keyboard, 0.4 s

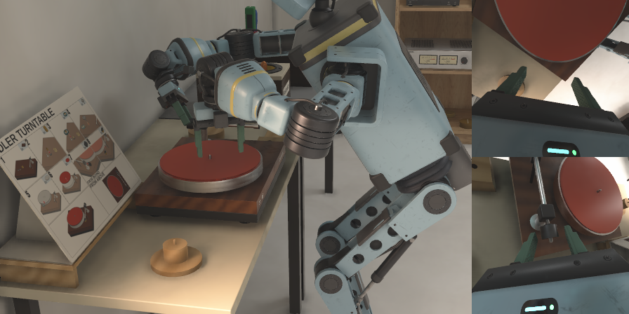R -172 716 1979, 45 72 -53, -20 -50 -84, 54. L -68 654 1609, -1 100 10, 98 -1 19, 90. Base. Camera 856, -2 39 92, 100 5 0

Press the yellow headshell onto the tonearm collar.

R> a9 r23 w13 i1 e1
